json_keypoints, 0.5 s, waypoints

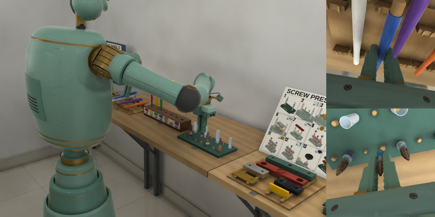R 452 -343 80, 0 0 -100, 1 -100 0, 10. L 486 334 64, -30 0 -95, 0 -100 0, 12. Base. Camera -523 -1304 647, 58 74 -33, 79 -62 1
{"right": {"points": [451.9, -343.1, 199.6, 452.3, -328.2, 79.6, 452.5, -358.0, 79.6]}, "left": {"points": [521.9, 333.3, 178.1, 486.2, 317.8, 63.5, 486.1, 349.7, 63.6]}, "base": [0.0, 0.0, 0.000]}

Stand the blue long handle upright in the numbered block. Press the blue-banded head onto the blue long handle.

{"right": {"points": [477.5, -274.6, 273.8, 477.7, -264.5, 153.8, 477.9, -284.8, 153.8]}, "left": {"points": [444.8, 284.4, 233.7, 480.0, 276.1, 118.9, 479.8, 296.1, 119.1]}}
